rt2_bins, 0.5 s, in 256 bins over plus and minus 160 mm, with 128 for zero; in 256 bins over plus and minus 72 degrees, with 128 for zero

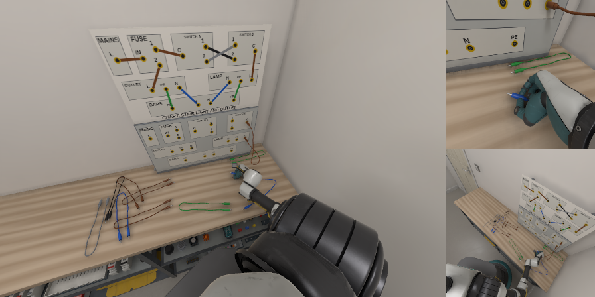R 416 -498 0, 47 24 -85, 45 -89 0, 0, tips 18 35 106, 19 56 108, 6 44 71, -10 40 63, -21 39 57. Base. Head -43 43. Camera 50 -62 750, 53 -50 -68, -68 -73 0

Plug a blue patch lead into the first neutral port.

0 128 129 137 128 128 128 254 127 120 133 126 134 132 128 128 124 128 128 125 128 129 126 128 128 128 128 128
